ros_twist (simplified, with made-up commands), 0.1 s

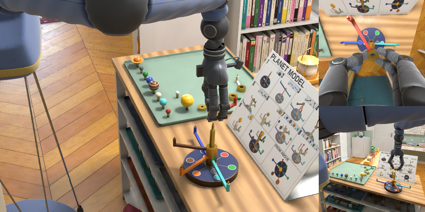R 656 -424 213, 2 -3 -100, 3 -100 3, 21, tips 0 -22 175, 15 23 178, -15 20 177. Base. Camera 274 -1669 1047, 15 83 -53, 98 -18 -1

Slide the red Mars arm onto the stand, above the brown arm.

twist: {linear: {x: -0.005, y: -0.002, z: -0.100}, angular: {x: -0.03, y: -0.03, z: -0.04}}
gripper: {position: 0.007}
thumb: {thumb_x: 0.000, thumb_y: 0.000, thumb_z: 0.000}
index: {index_x: 0.000, index_y: 0.000, index_z: 0.000}
middle: {middle_x: 0.000, middle_y: 0.000, middle_z: 0.000}
cmd_vel: {linear: {x: 0.000, y: 0.000}, angular: {z: 0.00}}
